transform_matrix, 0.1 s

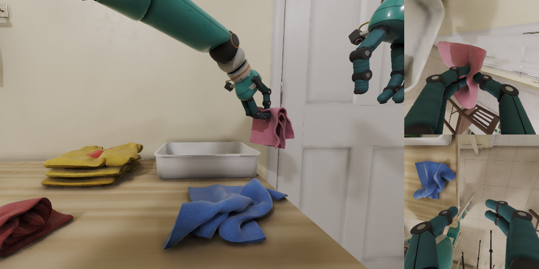R 491 -303 997, 1 20 -98, 18 -96 -19, 50, tips 0 -34 146, 12 33 147, -12 33 147. L 728 -195 967, 46 -61 -64, 32 -56 77, 3, tips 0 10 143, 12 -10 145, -12 -10 146. Base. Head 0 6. Camera 185 0 950, 99 0 -10, 0 -100 0
right matrix: 0.983 0.181 0.010 0.491 0.176 -0.964 0.198 -0.303 0.045 -0.193 -0.980 0.997; gripper: 0.050; thumb: 0.000 -0.034 0.146; index: 0.012 0.033 0.147; middle: -0.012 0.033 0.147
left matrix: 0.830 0.316 0.460 0.728 0.555 -0.561 -0.615 -0.195 0.064 0.765 -0.640 0.967; gripper: 0.003; thumb: 0.000 0.010 0.143; index: 0.012 -0.010 0.145; middle: -0.012 -0.010 0.146
base: 0.000 0.000 0.000
head: 0.002 0.101

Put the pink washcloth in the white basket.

left matrix: 0.834 0.305 0.460 0.730 0.548 -0.550 -0.630 -0.194 0.061 0.778 -0.626 0.956; gripper: 0.000; thumb: 0.000 -0.002 0.137; index: 0.012 0.000 0.141; middle: -0.012 0.000 0.141
